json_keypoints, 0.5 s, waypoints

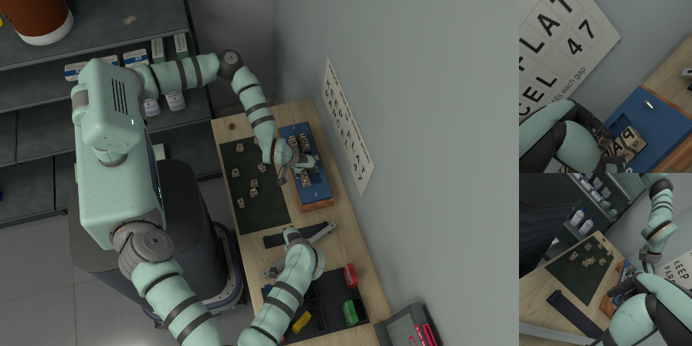R 398 -235 178, 0 0 -100, 9 100 1, 60, tips 13 -11 103, 13 88 104, 5 36 63. L 520 8 98, 0 1 -100, -100 -1 0, 17, tips 12 -19 104, 13 -60 106, 5 -37 62. Base. Camera 276 -570 1321, 7 45 -89, 97 -24 -4
{"right": {"points": [397.6, -235.3, 297.9, 394.3, -274.5, 177.7, 401.2, -194.9, 178.1], "thumb": [12.7, -10.6, 103.2], "index": [13.0, 87.6, 104.3], "middle": [4.9, 36.2, 62.9]}, "left": {"points": [519.1, 6.6, 217.6, 501.0, 7.4, 97.5, 538.2, 7.8, 97.7], "thumb": [12.5, -18.5, 104.2], "index": [12.6, -59.9, 105.6], "middle": [5.1, -36.7, 62.4]}, "base": [0.0, 0.0, 0.000]}

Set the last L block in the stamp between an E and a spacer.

{"right": {"points": [397.5, -235.0, 298.0, 394.2, -274.3, 177.8, 401.0, -194.5, 178.2], "thumb": [12.6, -10.3, 103.3], "index": [13.7, 89.0, 104.3], "middle": [5.0, 36.2, 62.7]}, "left": {"points": [437.4, 15.2, 214.8, 418.6, 13.0, 94.8, 456.2, 18.7, 94.8], "thumb": [12.3, -18.6, 104.2], "index": [12.5, -59.9, 105.6], "middle": [5.7, -36.4, 62.6]}, "base": [-0.1, 0.3, 0.000]}
